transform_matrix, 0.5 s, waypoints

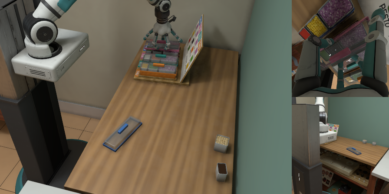R 463 504 111, 2 14 -99, 16 -98 -14, 64, tips 0 -40 146, 103 -34 137, 24 33 146, -23 33 146, -103 -33 137. Base. Camera 810 -951 954, -22 74 -64, 95 30 2
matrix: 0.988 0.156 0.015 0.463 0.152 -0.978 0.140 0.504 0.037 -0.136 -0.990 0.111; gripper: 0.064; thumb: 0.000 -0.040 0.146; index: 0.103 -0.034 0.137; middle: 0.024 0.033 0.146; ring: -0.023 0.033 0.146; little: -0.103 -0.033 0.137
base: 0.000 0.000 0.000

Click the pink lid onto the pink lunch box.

matrix: 0.987 0.157 0.022 0.464 0.152 -0.978 0.142 0.503 0.044 -0.137 -0.990 0.103; gripper: 0.049; thumb: 0.000 -0.025 0.141; index: 0.100 -0.032 0.140; middle: 0.018 0.019 0.141; ring: -0.019 0.020 0.142; little: -0.096 -0.031 0.141
